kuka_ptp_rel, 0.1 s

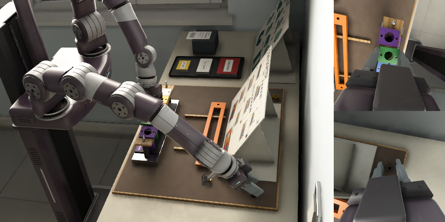R joints 14 80 9 37 46 30 -72, 728 -268 56, 57 24 -79, 39 -92 0, 37. L joints -33 3 61 85 42 25 -94, 342 -71 139, 0 -34 -94, -100 0 0, 55. Torso joints 745. Base. Camera 804 -1191 1071, -26 75 -60, 96 24 -12

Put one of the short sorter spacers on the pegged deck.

R: PTP_REL {A1 -0.04, A2 -0.42, A3 0.34, A4 0.29, A5 0.25, A6 -0.17, A7 -0.27}
L: PTP_REL {A1 0.15, A2 -0.01, A3 -0.01, A4 -0.01, A5 -0.05, A6 0.07, A7 -0.08}
L: GRIP(45.4)
